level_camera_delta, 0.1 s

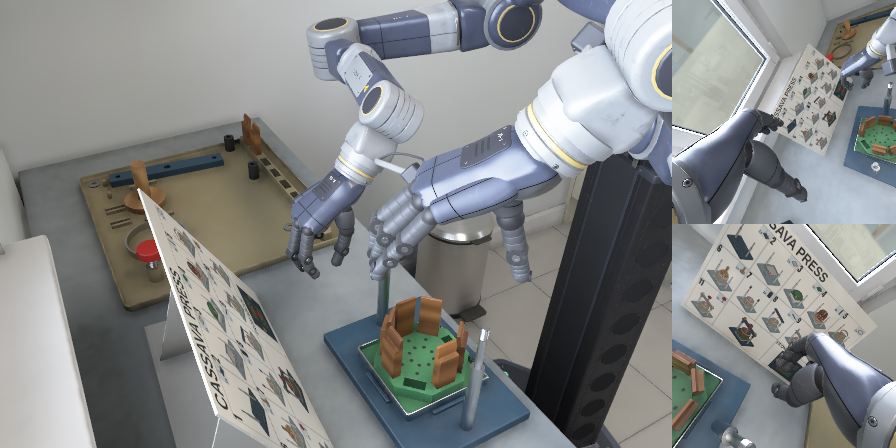R -20 561 676, 0 100 0, -87 0 -48, 24, tips 15 27 125, 24 67 125, 7 66 126, -10 40 65, -22 39 59. L 99 333 404, 0 100 0, 97 0 -22, 96, tips 15 12 123, 21 -106 124, 4 -106 125, -13 -107 122, -28 -104 102. Base. Camera 725, 0 59 81, 100 1 0

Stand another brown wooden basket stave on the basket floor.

R478500556500500500501t500500500i500500500m500500500r500500501l500500500 L500500500 B500500500
